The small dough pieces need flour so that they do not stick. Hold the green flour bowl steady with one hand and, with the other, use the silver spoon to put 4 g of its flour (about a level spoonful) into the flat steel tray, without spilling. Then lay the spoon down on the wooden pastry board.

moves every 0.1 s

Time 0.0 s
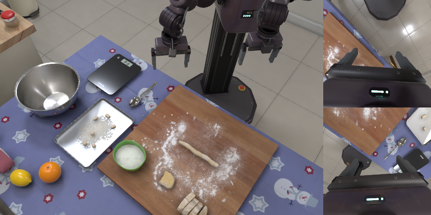C555 R508699441500600500401500490110e487613512 L589694442500600500599500511110e650597490

R501499501 L501499501
R501496501 L501497501
R501489501e500491499 L501490501e499492499
R501482501e500482499 L501482502e499483499
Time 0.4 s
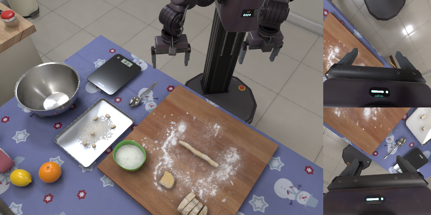C555 R508695441500600500401500490110e487611513 L589691442500600500599500511110e650596491

R501478502e500478498 L501478502e499479499
R501480502e499480498 L501480502e498480498
R501485501e499484497 L501485501e498484497
hold
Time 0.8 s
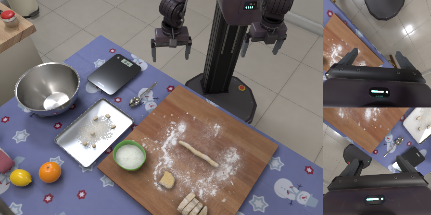C555 R508688441500600500401500490110e487603512 L589683442500600500599500511110e650587490

hold
R501499501
hold
hold
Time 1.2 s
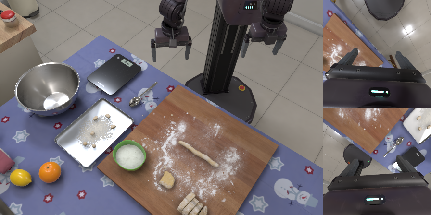C555 R508688441500600500401500490110e487602512 L589683442500600500599500511110e650587490

R499502496498499500460
R496507489497497501460
R492515478495495501460
R489521469492493501500
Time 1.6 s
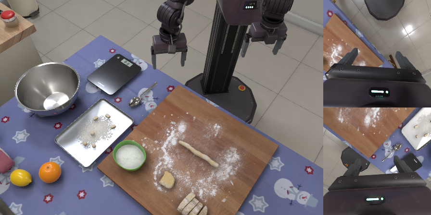C555 R505693433500600495401499484088e486604509 L589683442500600500599500511110e650587490

R487525463491492501460
R486526461490491501460
R486526460489491501460
R486525461489491501460e495513478
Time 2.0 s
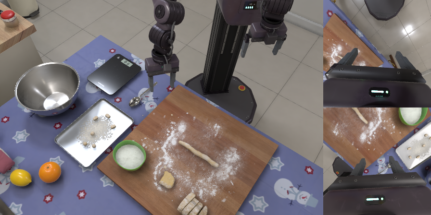C555 R499705416500598480404495471060e482610500 L589683442500600500599500511110e650587490

R486524460490491502460
R486524459489491502473
R485523457489491501500
R485520457489490501500
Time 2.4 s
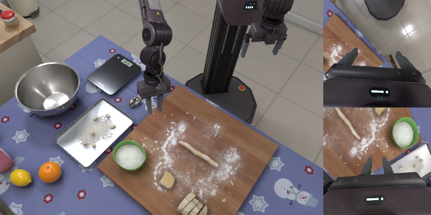C555 R493716397502594467409488460029e481616490 L589683442500600500599500511110e651587490

R485519457489490501500
R485519458488490501500
R486519460489491502500
R488517463490492502500
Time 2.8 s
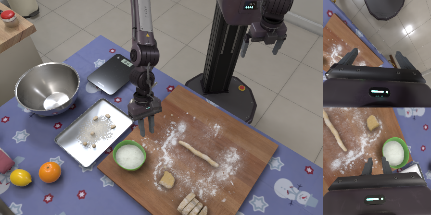C555 R486725379506588453416479450026e481624480 L589683442500600500599500511110e651587490

R492511472492494501500
R496505483495496500500
R499501493497498500500
R500499499
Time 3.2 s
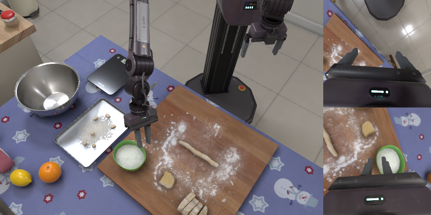C555 R484728372509585448419476447026e482629475 L589683442500600500599500511110e651587490

hold
hold
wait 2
R501498502
R502497503
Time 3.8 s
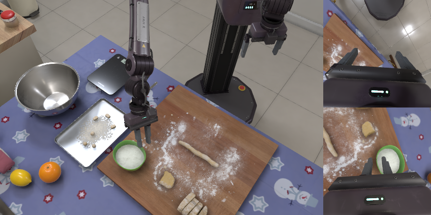C555 R484728372508585448419476447026e482629475 L589683442500600500599500511110e651587490

hold
hold
R500499501
hold
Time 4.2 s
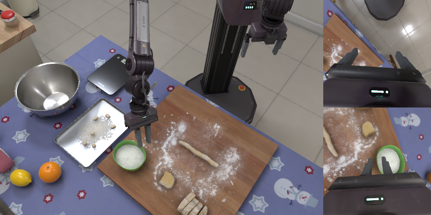C555 R484728372508585448419476447026e482629475 L589683442500600500599500511110e651587490

R500501501
R499507501
R498513500
R497517499
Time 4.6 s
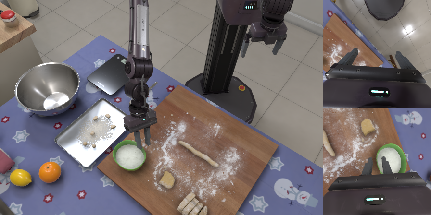C555 R483731372509585448419476447026e482631473 L589683442500600500599500511110e651587490

R497517499
R497515500
R499509501500499500500
R500503502
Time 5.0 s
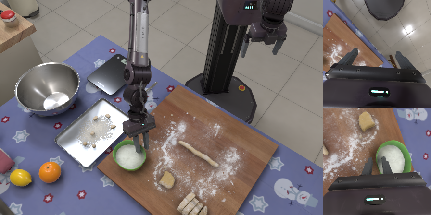C555 R482738372509585449419476446026e483634471 L589683442500600500599500511110e651587490

hold
hold
R501498501500500500495
hold
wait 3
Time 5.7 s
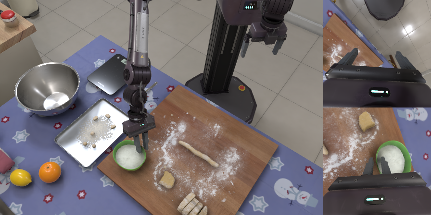C555 R482738371509585449419476446021e483634470 L589683442500600500599500511110e651587490

R500499501500500500495
hold
R501498502500500500495
hold
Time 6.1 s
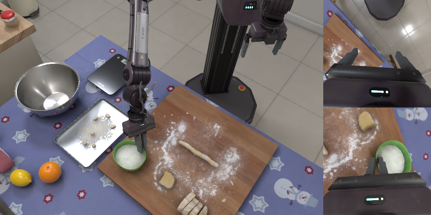C555 R482738371509585449419476446011e483634470 L589683442500600500599500511110e651587490

R501499502499501501497
R501499501
R501498501500500500497
hold
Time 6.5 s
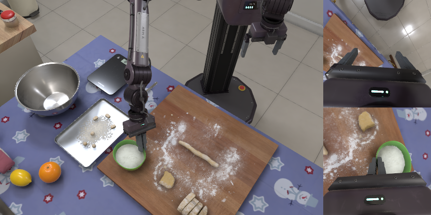C555 R482738372508585448419476447004e483634471 L589683442500600500599500511110e651587490

hold
hold
hold
R501495502500500500505
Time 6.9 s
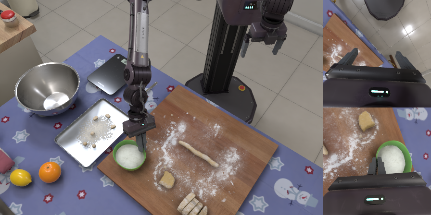C555 R482738372509585449419476447004e483634471 L589683442500600500599500511110e651587490

R503490505e501494502
R509486511499498501500e498490508
R516485519499495501500
R521488527500493500500
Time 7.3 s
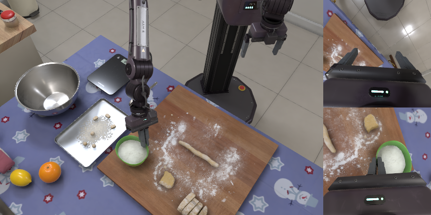C555 R485734376510585449421476444004e481630475 L589683442500600500599500511110e651587490

R524493532500490500500
R527497534500488500500
R527499534500488500500e494495519
R527499534500488500500
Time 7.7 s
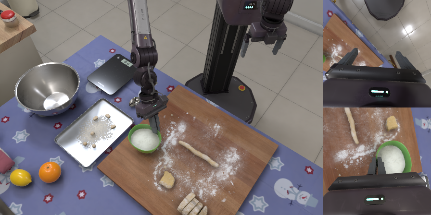C555 R495733388518585451429476433004e477628486 L589683442500600500599500511110e651587490

R527498534500488500500
R527498534500488500500
R526499534500488500500e501489511
R526499534500488500500e503487508
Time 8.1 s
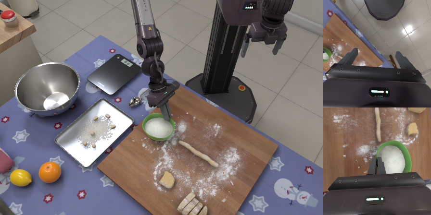C555 R508733405528585455444476420004e476624493 L589683442500600500599500511110e651587490

R526498534500489500500e504487508
R527498534500489500500e504488507
R527499534499488500500e505489506
R526499534499488501500
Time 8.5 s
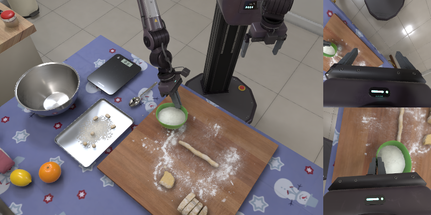C555 R519733419535585461459476412004e478618497 L589683442500600500599500511110e651587490

R526499534500488500500
R524499531500489500500
R520501527500491500500
R516504521500494500500
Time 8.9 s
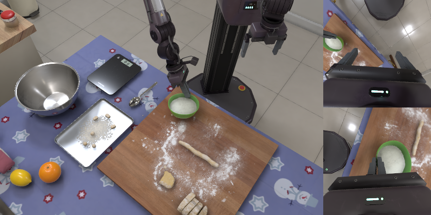C555 R529733433541585467474476406004e480614499 L589683442500600500599500511110e651587490

R511507513
R506509509
R504509507
R503507505
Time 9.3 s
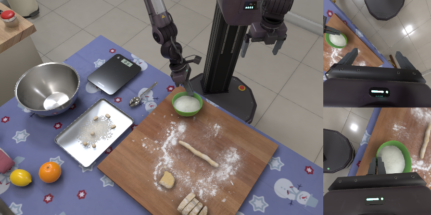C555 R532737437541585468476476406004e478617498 L589683442500600500599500511110e650587490

hold
hold
hold
R501499501500499500522
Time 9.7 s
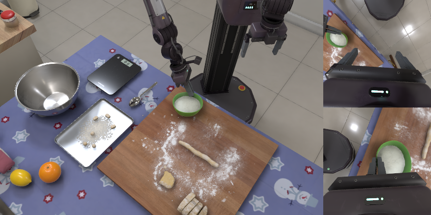C555 R533738437541585468476476406004e478618497 L589683442500600500599500511110e651587490

hold
hold
hold
R500499501
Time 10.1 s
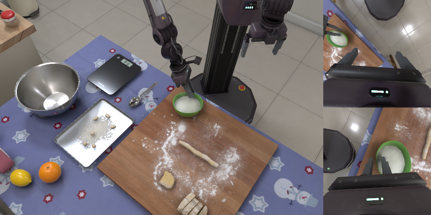C555 R533738437542585468477476406026e478618497 L589683442500600500599500511110e651587490

hold
R501496501499502500500 L498502501500499501460
R503490501499504500500e504490502 L493506501501497502460
R504481502500507501500 L484513500503493504460
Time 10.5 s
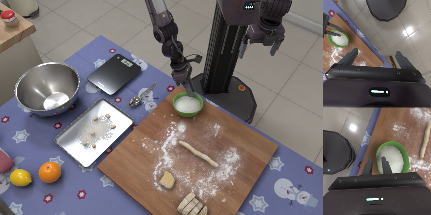C555 R533735437540585466473476407026e479616498 L586685442498600501599502514110e650588489

R504471502500511501500 L475522499504489507500
R499473500500515500500 L468528499505486509500
R491483497499517499500 L465530499505485510460
R483493495499518499500 L464530498506485510460
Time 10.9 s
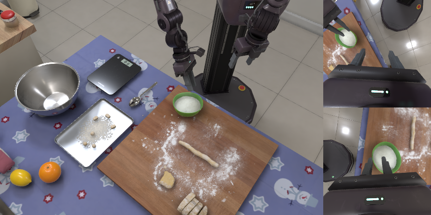C555 R531726436532585457452475416026e483608505 L572698441484598508593512535060e648597475

R478500494499518500500 L464530498506485509460
R476503493499518500500e499501500 L464530498505485509473
R477503493499518499500 L464530498505485510500
R477502494499518500500 L464530498506485510500
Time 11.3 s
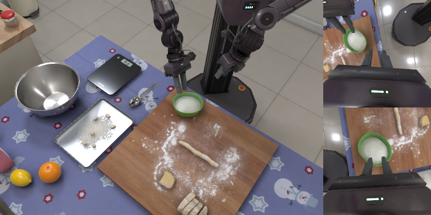C555 R521727433521584450433475430026e483607506 L558710440471595511582519554026e644611463

R476502494498518500500 L465530498506485510500
R476503494498518500500 L465529497505485510500
R476503494499518500500 L466528497505486510500
R476503495499518499500 L472524498504488508500
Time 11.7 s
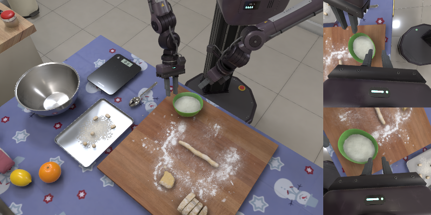C555 R509729430505583444415474455026e481610507 L540725438454588512563523574026e639628455

R476502495499518499500e497505495 L481516498502491505500
R478502497499518500500 L490508500501495503500
R479503500499518499500 L497502500
R483504505499518498500
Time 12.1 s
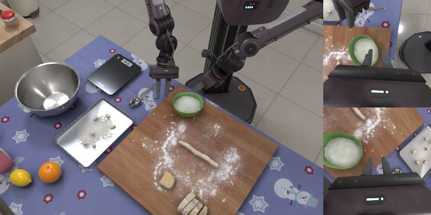C555 R500731428492582444406475477026e480612506 L536728438450586510557524579026e637634454

R486505511499517497500
R488505516499517496500
R490505519500518495500
R491506521500517495500
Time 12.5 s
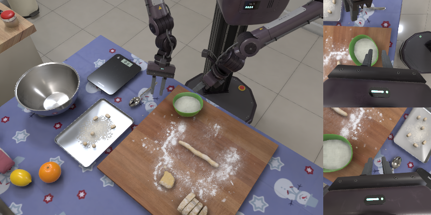C555 R494733435482583447402482506026e479612507 L536728438450586510557524578026e637634454

R491506521499517495500
R491506521499517495500e501500500
R492506521500517495500
R492506520500517495500
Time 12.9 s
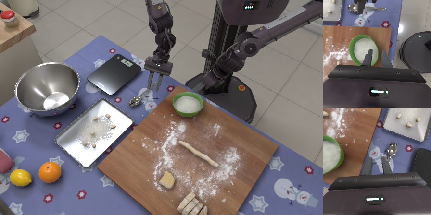C555 R490736443476584451405489529026e480612508 L536728437450586510557524578026e637634454

R491506520499517495500
R491507521500517495500
R492506522500517495500
R493505519500516495500
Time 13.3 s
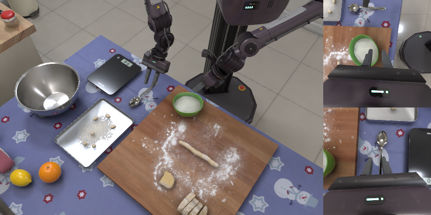C555 R486740453470586459417497555026e479612509 L536728437450586510557524578026e637634454

R495503514500512497500
R497502509500507498500
hold
hold
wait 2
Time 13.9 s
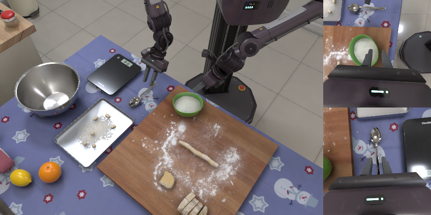C555 R484741455469587462422500563026e479612510 L536728437450586510557524578026e637634454

hold
L502499502
hold
hold
hold
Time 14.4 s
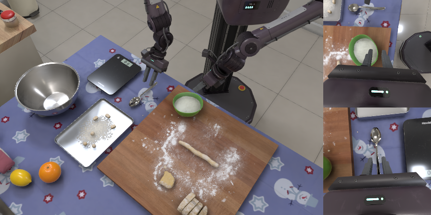C555 R484741455469587462422500562026e479612510 L536728438450586510557524578026e637634454

R501506502 L500504500
R501513502 L500510499
R501519501499501500500 L499516498e496517497
R500522501 L499519497e497522496
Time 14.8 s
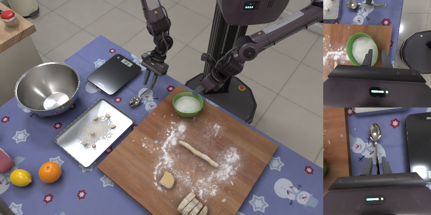C555 R484746455469587461422500563026e476618508 L536732437450586510557524578026e636638453

R502520502 L500517498
R502515502 L501513499
R501508502 L501506500
hold
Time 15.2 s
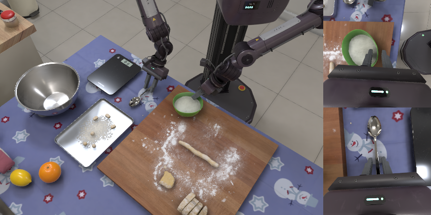C555 R485753456469587461422500563026e473625506 L536738436450586510557524578026e635643452

hold
R501499500500500500494 L501499501500500501494
hold
L501499501500500500500
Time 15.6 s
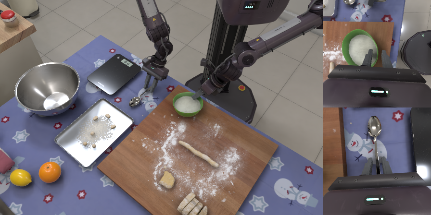C555 R485753456469587461423500563026e473625506 L536738436449586510557525578022e636643452

hold
R500499501500500500494 L500499501500500500494
R500499501500500501494
R501499501500500501494 L501499501500500500495
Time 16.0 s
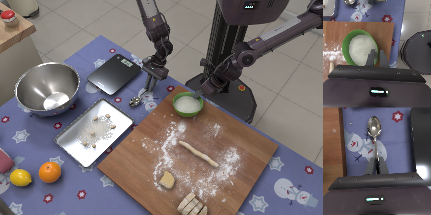C555 R485753456468587462423499563010e473625506 L536738436450586510557524578008e635643452

hold
R501499501500500500497 L501499501500500500497
hold
R500499501500500500497
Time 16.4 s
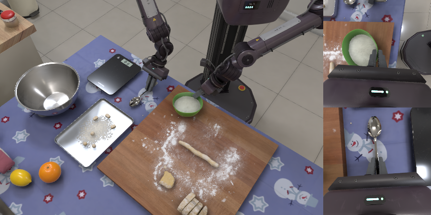C555 R485753456468587462423499563009e473625506 L536738436450586510557524579005e635643452

hold
hold
hold
R501498501
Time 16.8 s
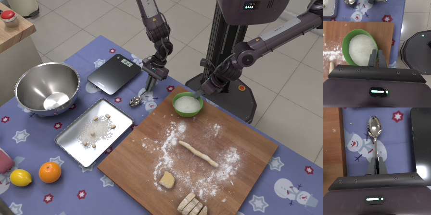C555 R485753456468587462423499563009e473625506 L536738436450586510557524579005e635643452

R501492501
R501484500
R503474495501496500500e511475505
R505468490503491499500e516470507
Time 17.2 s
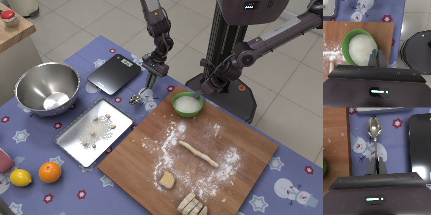C555 R485745454470587461420499560009e476619507 L536738436450586510557524579005e635643452

R507470485505487500500
R508476481507484500500
R508480479507483500500
R507480478507483500500
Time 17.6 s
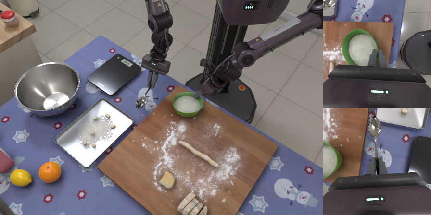C555 R488736446478591464409495542009e481611510 L536738436450586510557524579005e635643452

R508480479507483500500
R508480479507483500500
R508481479507483500500e503496490
R508481481507482500500e504496488
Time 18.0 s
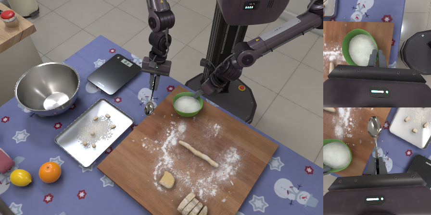C555 R491728437487594470402492516009e482608508 L536738436450586510557524579005e635643452

R508483487507482500500e505495490
R508485494506483500500
R508487503506483500500
R508489510506482500500
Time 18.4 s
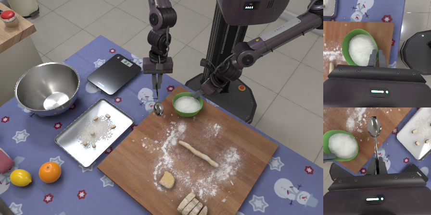C555 R495721434495598479402492484009e485605506 L536738436450586510557524579005e635643452

R508490515506482501500e500499507
R507491518506483501500e498501509
R507492518506483500500e500500507
R507492518506482500500e498502507
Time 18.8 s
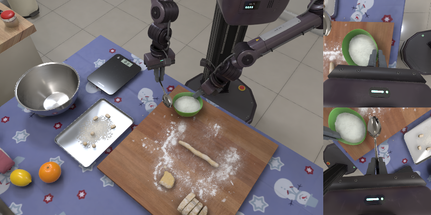C555 R497718440499599486408493461009e486604510 L536738436450586510557524579005e635643452

R508491517506482500500e496505506
R508491517507483500500e495506504
R507493515507483501500e498503498
R507495511507483502500e503497489
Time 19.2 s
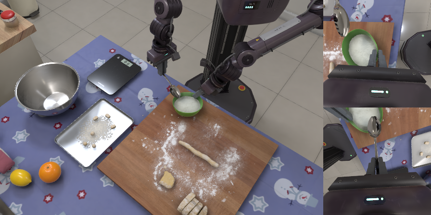C555 R500714447501600496422498437009e485605513 L536738436450586510557524579005e635643452

R507498502507484505500e507494474
R506501493507485507500e507496463
R505504490507488506500e503503463
R503504491505492504500e499509471
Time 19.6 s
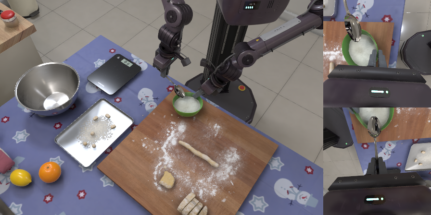C555 R503715444491599507439500421009e487604500 L536738436449586511557524578005e635643452

R502501495502496502500e498507484
R501499500
hold
hold
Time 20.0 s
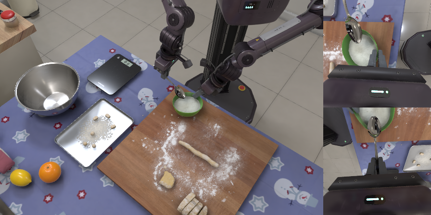C555 R503716444490599508441500419009e486605497 L536738436450586510557524579005e635643452

R503504498500500501500
R505509496501500502500
R507513495502500503500
R509514494
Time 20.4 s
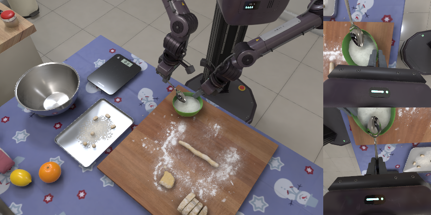C555 R505720442487599510441500419009e488606491 L536738436450586510557524578005e635643452

R509514495
R507512495499500499500
R507511496498500498500
R508511496497500497500
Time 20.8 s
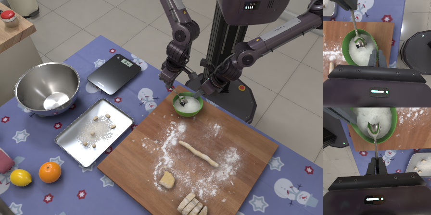C555 R508726439489599508441500419009e488609485 L536738436450586510557524579005e635643452

R508511496496500496500
R507511496495500494500
R507511497493500490500
R505509498490500486500
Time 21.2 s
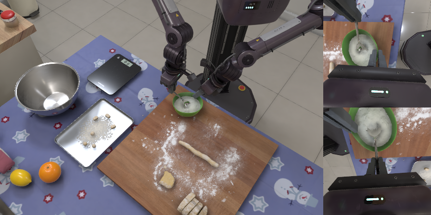C555 R511731437501600500441500419009e483615488 L536738436449586511557524579005e635643452

R502506501488500485500e479518537
R501503502488500485500e487508536
R499501503488500485500
R499501504489500485500
